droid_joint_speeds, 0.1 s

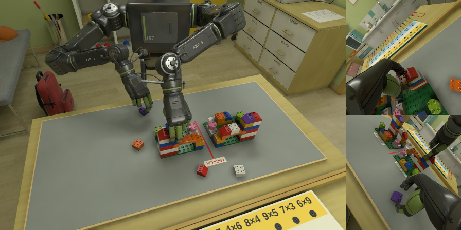R joints 65 43 -63 124 59 -78 37, 426 -82 57, -2 0 -100, 79 61 -1, 48, tips 15 15 124, 24 78 126, 6 78 125, -10 40 66, -22 39 60. L joints 111 8 -117 71 78 -64 80, 634 28 114, 4 1 -100, -98 -20 -4, 25, tips 14 -28 124, 22 -69 125, 5 -69 125, -10 -43 56, -22 -42 51. Torso joints 307. Base. Camera 1094 -3 673, -70 5 -71, 6 100 1

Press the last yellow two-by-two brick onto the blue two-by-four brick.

[0.00, 0.00, 0.00, 0.01, 0.00, -0.01, 0.01, 0.50, 0.000, 0.000, 0.000, 0.000, 0.000, 0.000, 0.000, 0.000, 0.000, 0.000, 0.000, 0.000, 0.000, 0.000, 0.000, 0.04, 0.06, 0.00, 0.11, -0.02, -0.01, 0.04, 0.89, 0.000, 0.000, 0.000, 0.000, 0.000, 0.000, 0.000, 0.000, 0.000, 0.000, 0.000, 0.000, 0.000, 0.000, 0.000, 0.000, 0.000, 0.000, 0.00]
